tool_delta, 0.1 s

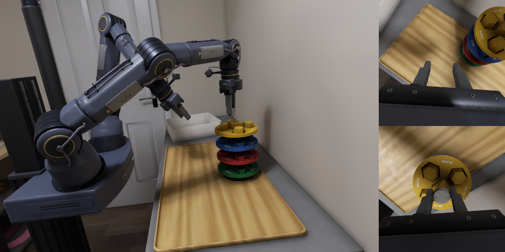R 143 205 852, -1 100 0, 46 0 89, 34. L -46 228 919, 48 82 32, 55 0 -84, 44. Base. Camera 1289, -3 29 96, 99 10 0

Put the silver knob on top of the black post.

R492500503500500499490 L500500500 B500500500
